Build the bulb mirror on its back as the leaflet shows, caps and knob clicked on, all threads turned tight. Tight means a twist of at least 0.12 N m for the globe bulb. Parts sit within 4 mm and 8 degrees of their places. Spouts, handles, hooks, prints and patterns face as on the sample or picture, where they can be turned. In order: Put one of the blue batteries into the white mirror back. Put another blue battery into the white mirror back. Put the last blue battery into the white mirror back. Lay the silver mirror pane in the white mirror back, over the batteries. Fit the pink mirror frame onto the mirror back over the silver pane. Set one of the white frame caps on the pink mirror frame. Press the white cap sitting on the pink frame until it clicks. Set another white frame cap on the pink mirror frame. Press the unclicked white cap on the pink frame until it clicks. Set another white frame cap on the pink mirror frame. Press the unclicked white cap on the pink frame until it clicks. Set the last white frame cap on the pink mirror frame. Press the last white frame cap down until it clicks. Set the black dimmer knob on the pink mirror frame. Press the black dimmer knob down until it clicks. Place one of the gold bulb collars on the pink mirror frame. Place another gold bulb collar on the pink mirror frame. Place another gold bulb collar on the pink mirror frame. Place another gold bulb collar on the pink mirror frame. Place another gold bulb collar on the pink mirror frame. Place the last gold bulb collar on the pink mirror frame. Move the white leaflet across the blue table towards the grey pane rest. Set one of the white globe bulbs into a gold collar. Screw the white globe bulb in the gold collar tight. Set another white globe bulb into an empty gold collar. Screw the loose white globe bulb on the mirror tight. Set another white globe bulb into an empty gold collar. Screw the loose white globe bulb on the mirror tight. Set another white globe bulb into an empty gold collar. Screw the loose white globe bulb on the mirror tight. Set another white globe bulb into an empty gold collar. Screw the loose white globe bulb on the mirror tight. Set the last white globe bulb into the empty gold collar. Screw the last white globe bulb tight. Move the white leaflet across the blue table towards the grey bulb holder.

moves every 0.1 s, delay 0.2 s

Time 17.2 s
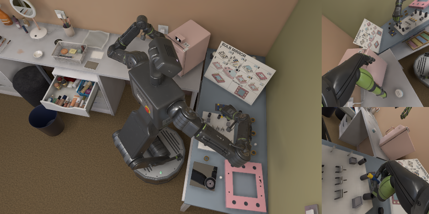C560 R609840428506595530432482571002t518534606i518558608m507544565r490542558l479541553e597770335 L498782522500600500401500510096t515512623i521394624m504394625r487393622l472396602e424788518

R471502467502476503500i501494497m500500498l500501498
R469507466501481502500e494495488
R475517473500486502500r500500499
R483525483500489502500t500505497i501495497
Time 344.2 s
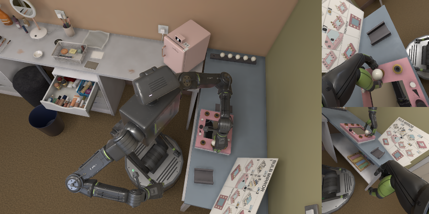C560 R497830310499597526598496519027t515518624i515575626m506543574r490540566l479539559e401786308 L588838377498593536493464593042t515482624i524425625m507425625r490460566l479460559e596784458

L501500501499468500500
L501500501500483500500
hold
hold
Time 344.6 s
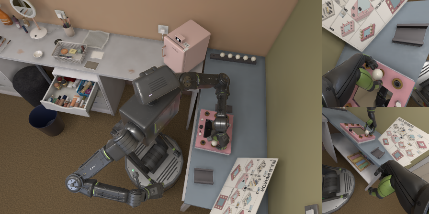C560 R497830310499597526598496519027t515518624i515575626m506543574r490540566l479539559e401786308 L588838378473594523430465562042t515482624i524425625m507425625r490460566l479460559e594787458

Lt500498500m500501500
L500499501500501500500t500489500i500510500m500511500
L500499500500502500500t500495499i500501500m500503499
L501499500500504500500t500497500i500502500m500504500
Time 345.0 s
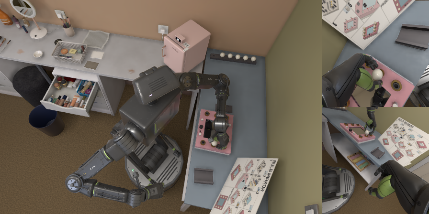C560 R497830310499597526598496519027t515518624i515575626m506543574r490540566l479539559e401786308 L588838378472594522427465558040t515481625i524425625m506425625r490460566l479460559e594788458

L501499500500508500500t500501500i500504500
L500499500500516500500i500504500m500499500
L499500499500525500500i500504500m500499500
L497500499501538500500t500495499i500501500m500502499
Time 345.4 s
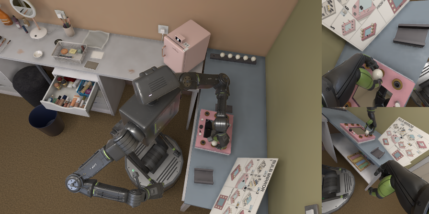C560 R497830310499597526598496519027t515518624i515575626m506543574r490540566l479539559e401786308 L588838378474594525433465565032t516478625i524431625m506431626r490460566l479460559e595787458

L496500499501549500500t500489498i499503499m500506499r500500498l500500499
L496500499500554500500t500484496i499506498m499508498r500500497l500500497
L496499500500554500500t500482496i499508498m499508498
L496499501500554500500t500481495i499508498m500508497r500500497l501500498
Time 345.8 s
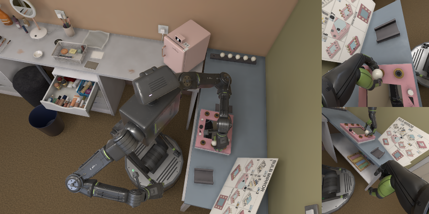C560 R497830310499597526598496519027t515518624i515575626m506543574r490540566l479539559e401786308 L588838377493593536482464591030t516477624i523432625m506432625r490460565l479460559e596784458

L496500502500555501500r500500497l501499498
L496500503500555501500l501499498
L497499503500555500500r500500497l500500498
L497499504500555500500l500500498
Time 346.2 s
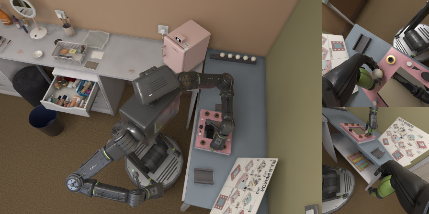C560 R497830310499597526598496519027t515518624i515575626m506543574r490540566l479539559e401786308 L587838378521593529554464576028t516476624i523433625m506432625r490460561l479460555e598782455

L498500505500555500500t499482495r500499497l500500498
L499499505501555500500
L500499505501554500500r500499498l500499498
L501499505501554500500
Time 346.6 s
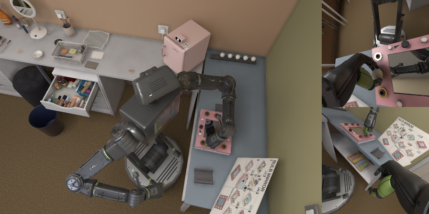C560 R497830310499597526598496519027t515518624i515575626m506543574r490540566l479539559e401786308 L587839378536593504592464512028t516476624i523433625m507432625r490459558l479460553e600781449

L501499505500555500500e505492490
L502499505500555500500t499485497i499507499m499507498r500499499
L503499504501554500500t500483495i499507498
L504499503501554500500t500482495i499508498m500508497r499499499
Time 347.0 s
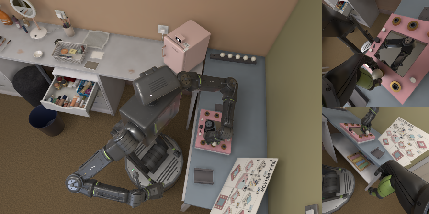C560 R497831310499597526598496519027t515518624i515575626m506543574r490540566l479539559e401786308 L587839379528593476571463440028t516476624i523433625m506432625r490459557l478459551e602779444

L504499503501552500500r499499499
L503499502500540500500
L501499502500525500500
L500499502500512500500
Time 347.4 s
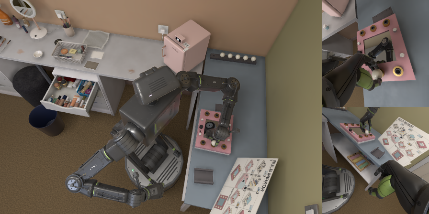C560 R497830310499597526598496519027t515518624i515575626m506543574r490540566l479539559e401786308 L588839379504593464510464407028t515476624i523433625m506433625r490458556l478458551e604776442

L500499502
hold
hold
Lt500490498i500504499m500504499
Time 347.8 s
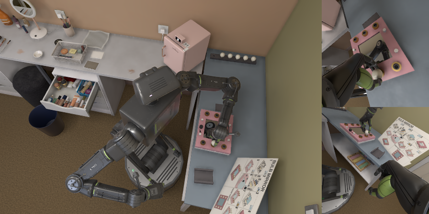C560 R497831310499597526598496519027t515518624i515575626m506543574r490540566l479539559e401786308 L588839379498593464494464407028t516476624i523433625m506433625r490457556l478458551e604775443

L499499502500496500500t500499500i500501500m500501500
L498499501500489500500t500502500i500498500m500498500
L497499500500480500500t500504500i500495500m500496500
L496499500500464500500t500505500i500492500m500493500r500501502l500501501
L496499499499450500500r501503503l501503503
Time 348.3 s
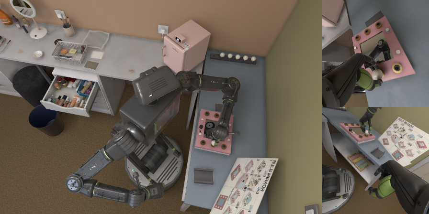C560 R497830310499597526598496519027t515518624i515575626m506543574r490540566l479539559e401786308 L587839379502593464505464407032t516479625i524432625m507431625r490457556l478458551e604775442

L496499498499443500500t500501500r500502506l501502505
L497499498500442500500r500501504e498503506
L497500497500443500500r500500503l500500502
L498500496499442500500r500500502l500499503
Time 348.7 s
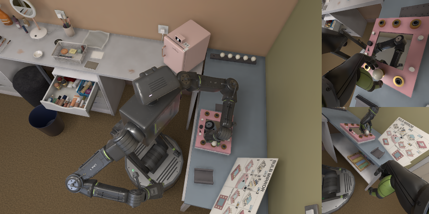C560 R497830310499597526598496519027t515518624i515575626m506543574r490540566l479539559e401786308 L587839379525593475566464434043t515483625i524425625m507425625r490460561l479461555e603779443

L499500497499442500500r500500502
L500499497500442500500r500500502l500500502
L500499496500443500500r500500502l500500501
L501499497499443500500r500500502
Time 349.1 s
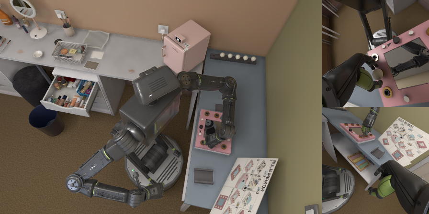C560 R497830310499597526598496519027t515518624i515575626m506543574r490540566l479539559e401786308 L587839378536593503593464508042t516482625i524425625m507425625r490460563l478460558e601780447

L502499498499442500500r500500502l501500501
L503499498500443500500
L504499498500443500500
L505499499499442500500e496501510
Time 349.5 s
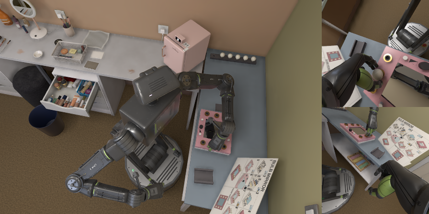C560 R497830310499597526598496519027t515518624i515575626m506543574r490540566l479539559e401786308 L587839378524593527562464570042t516482625i524425625m507425625r490460566l478460559e599782453

L504499500499442500500
L503499501500442500500
L504499502500442500500
L504500502500443500500
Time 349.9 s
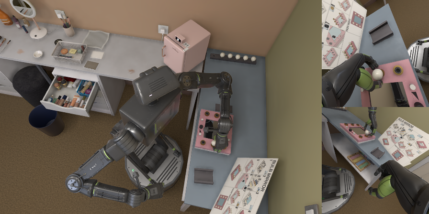C560 R497830310499597526598496519027t515518624i515575626m506543574r490540566l479539559e401786308 L588839377495593535488464593042t516482625i524425625m507425625r490460566l479461559e597783458

L503499503500443500500
L502499504500442500500
L501499504500442500500e495515489
L500500505500445500500
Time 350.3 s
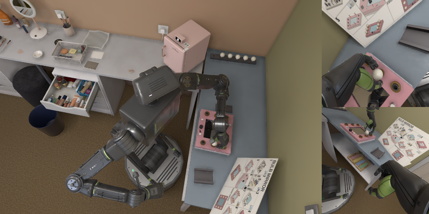C560 R497830310499597526598496519027t515518624i515575626m506543574r490540566l479539559e401786308 L589838378468593516417464542042t516482625i524425625m507425625r490460566l479461559e594789457

L500500504500459500500
L499500502500474500500e498506492
L500499501500488500500
hold
